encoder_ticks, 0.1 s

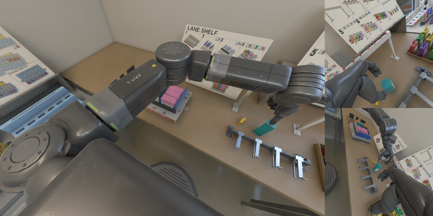R joints 94 107 -69 120 119 -76 -28, 295 -402 209, 0 1 -100, 71 70 1, 79, tips 15 0 124, 24 94 126, 6 94 125, -10 40 66, -21 39 60. L joints 96 -8 -90 76 62 -65 72, 474 -236 124, -8 -19 -98, -92 38 0, 48, tips 15 -16 125, 24 -78 125, 6 -78 125, -10 -40 66, -21 -39 60. Torso joints 270. Base. Head 29 52. Camera 85 33 499, 49 30 -82, 49 -87 -3
3123,3262,1260,3419,3401,1184,1725,79,15,0,124,24,94,126,6,94,125,-10,40,66,-21,39,60,3135,1953,1026,2912,2757,1311,2872,48,15,-16,125,24,-78,125,6,-78,125,-10,-40,66,-21,-39,60,270,0,0,2048,2381,2640

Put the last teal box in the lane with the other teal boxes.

3123,3262,1260,3418,3401,1184,1724,79,15,0,124,24,93,125,6,94,125,-10,40,66,-21,39,59,3130,1951,1022,2910,2751,1314,2875,48,15,-15,125,24,-78,125,6,-79,125,-10,-41,66,-20,-39,60,270,0,0,2048,2381,2640
